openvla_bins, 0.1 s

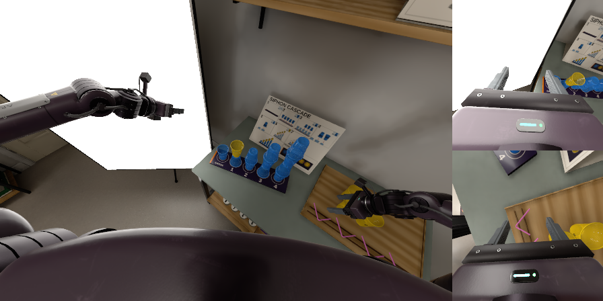R 476 230 653, -28 29 91, 78 -49 40, 78. L -222 -174 622, 29 -20 94, 93 31 -21, 78. Base. Camera 1563, 0 -57 -83

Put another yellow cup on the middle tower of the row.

146 133 126 130 124 123 181 128 128 128 128 128 128 180 128 128 128
